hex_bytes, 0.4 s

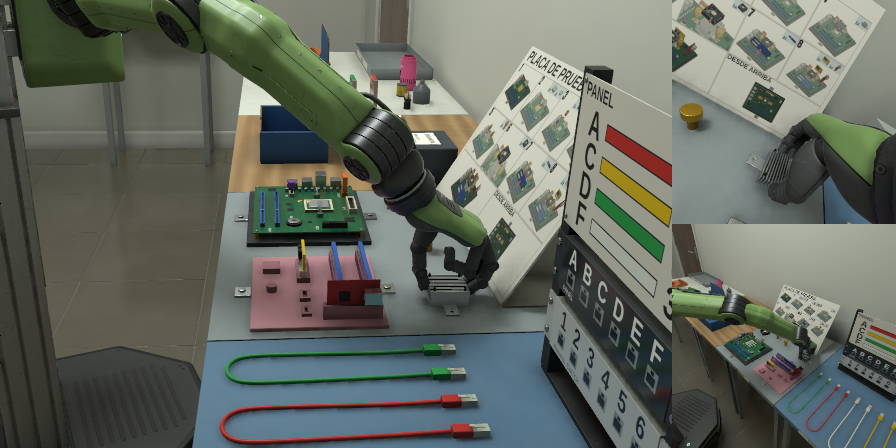R 156 448 872, 0 100 9, 100 0 4, 45, tips 15 17 124, 24 76 125, 6 76 125, -10 40 60. Base. Camera 1273, 1 39 92, 100 -2 0

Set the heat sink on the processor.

8117FC731800800800AFA80080080080080080080080080080080D7EE800800800
